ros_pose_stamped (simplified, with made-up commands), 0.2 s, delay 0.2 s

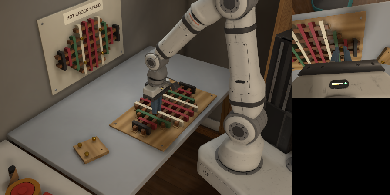R 180 -330 893, 1 -1 -100, 95 31 0, 14. Base. Camera 803 534 1671, -46 -69 -56, -83 56 -2
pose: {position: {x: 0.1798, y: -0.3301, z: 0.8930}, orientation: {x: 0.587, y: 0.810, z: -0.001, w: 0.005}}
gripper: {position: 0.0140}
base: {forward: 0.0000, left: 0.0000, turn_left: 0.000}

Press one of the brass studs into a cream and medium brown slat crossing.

pose: {position: {x: 0.1164, y: -0.3301, z: 0.8806}, orientation: {x: 0.577, y: 0.816, z: -0.002, w: 0.004}}
gripper: {position: 0.0000}
